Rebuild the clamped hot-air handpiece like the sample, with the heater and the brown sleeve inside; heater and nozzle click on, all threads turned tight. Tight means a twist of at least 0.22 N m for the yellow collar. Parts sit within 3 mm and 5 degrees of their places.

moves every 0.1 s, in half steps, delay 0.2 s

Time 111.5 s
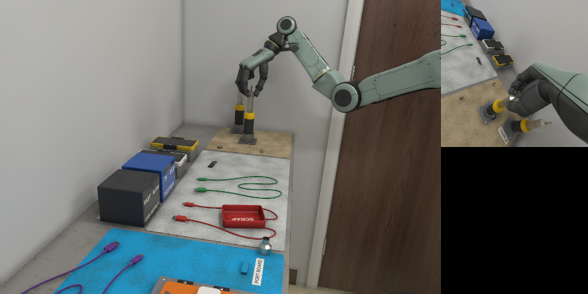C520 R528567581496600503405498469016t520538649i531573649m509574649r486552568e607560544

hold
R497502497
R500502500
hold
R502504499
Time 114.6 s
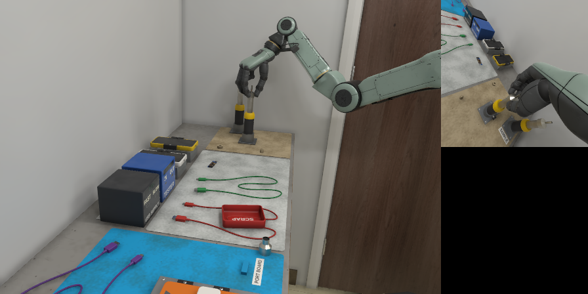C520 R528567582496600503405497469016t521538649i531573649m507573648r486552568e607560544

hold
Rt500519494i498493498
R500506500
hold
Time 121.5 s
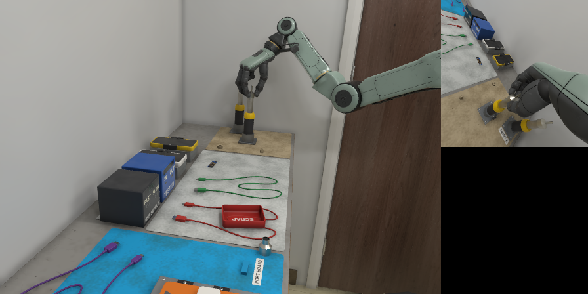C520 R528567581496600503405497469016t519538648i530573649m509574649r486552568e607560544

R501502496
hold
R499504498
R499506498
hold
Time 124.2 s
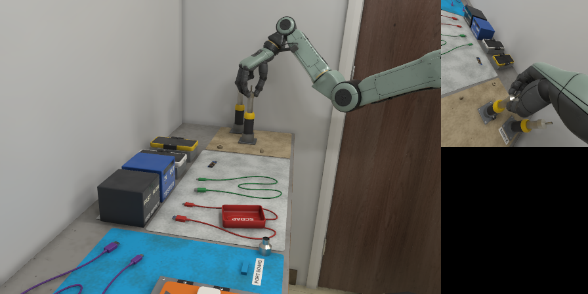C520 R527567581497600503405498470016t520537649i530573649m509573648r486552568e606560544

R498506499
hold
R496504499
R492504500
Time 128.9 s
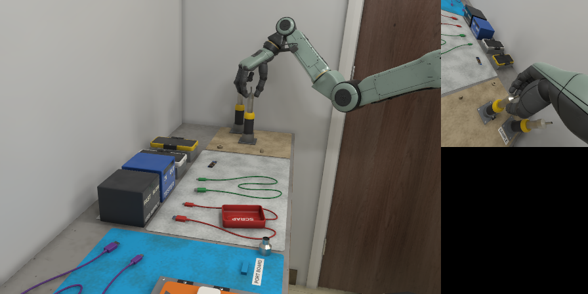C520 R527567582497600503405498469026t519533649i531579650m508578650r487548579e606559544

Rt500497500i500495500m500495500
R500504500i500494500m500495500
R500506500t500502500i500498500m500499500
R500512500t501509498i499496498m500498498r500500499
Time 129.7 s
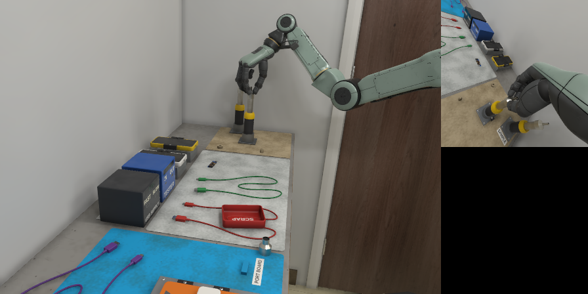C520 R527565581496600503405497469007t520542647i530566649m508570648r486549578e606558545

R504540501r500500497
R504542501r500501497
Rr500501497
R502536501
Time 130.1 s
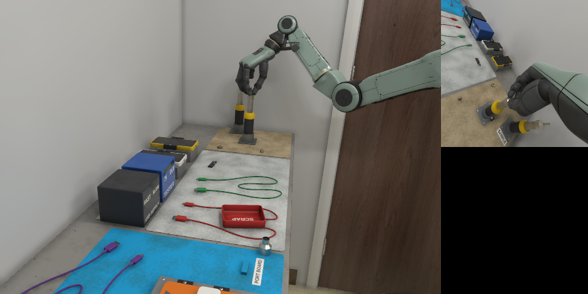C520 R527566581495600504405496469004t520545647i530565649m507570648r487549574e607560544

Rr500501497
hold
hold
R502528501t501510496i500497498m500494498
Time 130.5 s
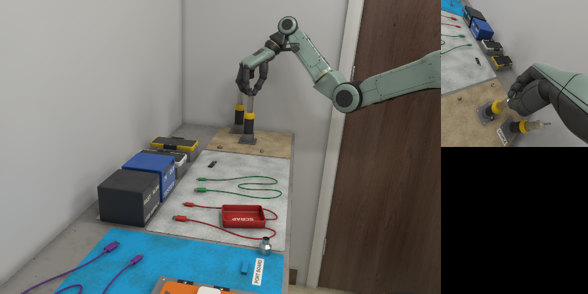C520 R527566581494600504405496469004t520545647i530565649m507570648r486550570e607560544

R500518500t501497500i501508501m501505501r500499504
R498506501t500482502i502521501m501516502r500497508
R498488501t500477502i501520501m501520502r500497509
R498458499t499476502i500518500m500517501r500500507
R498430494t499488500m500508500r500501504
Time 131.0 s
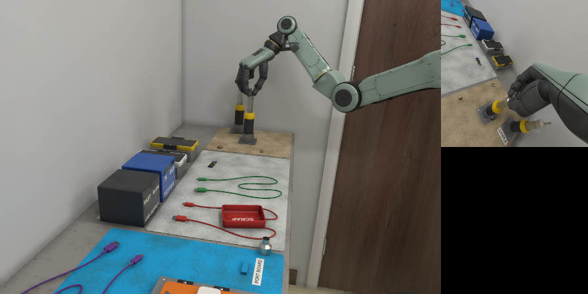C520 R527566581496600503405497469023t520537648i531578650m508579649r487548574e606559544

R490424476t500497500m500502500
R480436454
R470464436
R467486426
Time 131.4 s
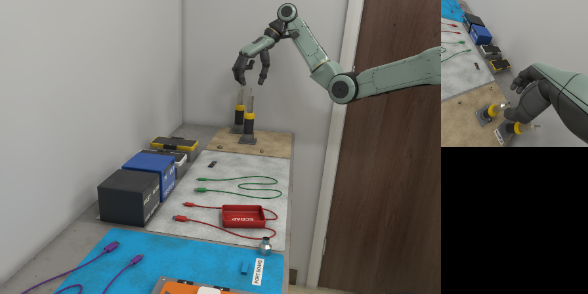C520 R526554579496600503405497469052t519520648i531590650m508591650r487549580e603552546

R472498437
R480498456
R491498478
hold
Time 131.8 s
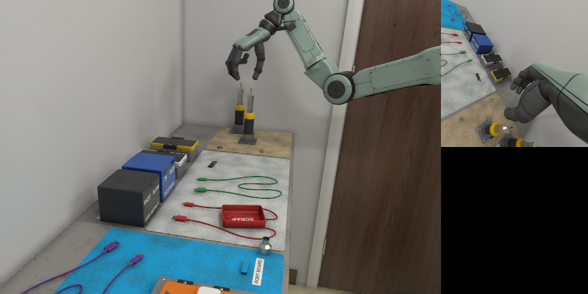C520 R520549565497600503405498469050t520521649i531591650m508591650r487549580e597552539

hold
hold
hold
hold
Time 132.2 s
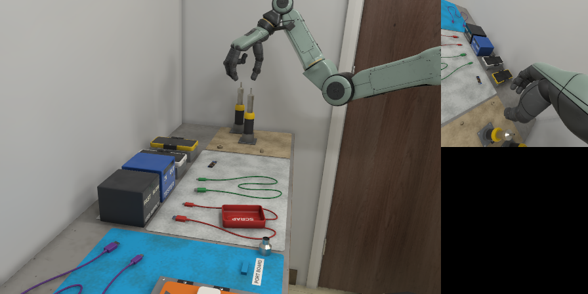C520 R519549562497600503405498469050t520521649i531591650m508591650r487549580e596553538

hold
hold
hold
hold
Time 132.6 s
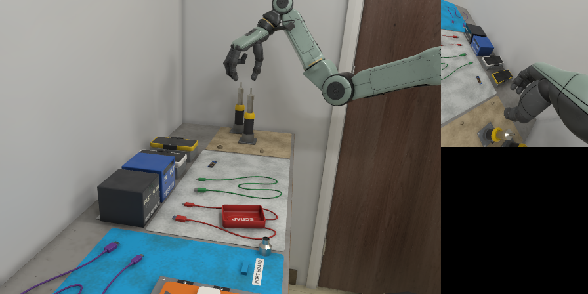C520 R519549562497600503405498469050t520521649i531591650m508591650r487549580e596553538

hold
hold
hold
hold
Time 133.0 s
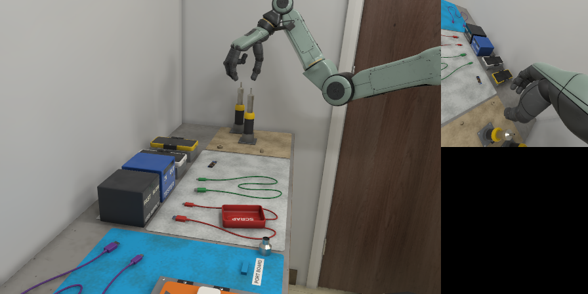C520 R519549562497600503405498469050t520521649i531591650m508591650r487549580e596553538

done
